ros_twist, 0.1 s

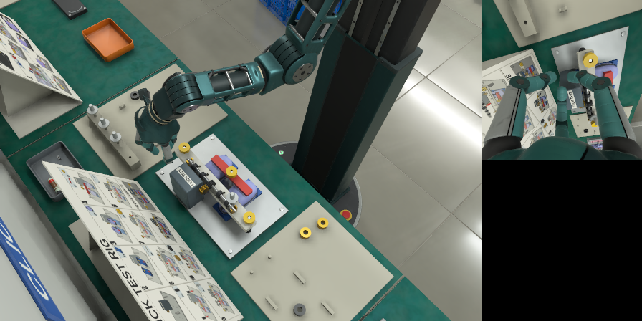R 494 -125 138, 0 0 -100, -71 71 0, 22, tips 0 -19 152, 16 10 153, -17 10 153. Base. Camera 732 405 1051, -35 -37 -86, -76 65 3

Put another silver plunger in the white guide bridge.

twist: {linear: {x: 0.071, y: -0.214, z: -0.020}, angular: {x: 0.00, y: 0.00, z: 0.00}}
gripper: {position: 0.022}
thumb: {thumb_x: 0.000, thumb_y: 0.000, thumb_z: 0.000}
index: {index_x: 0.000, index_y: 0.000, index_z: 0.000}
middle: {middle_x: 0.000, middle_y: 0.000, middle_z: 0.000}
cmd_vel: {linear: {x: 0.000, y: 0.000}, angular: {z: 0.00}}
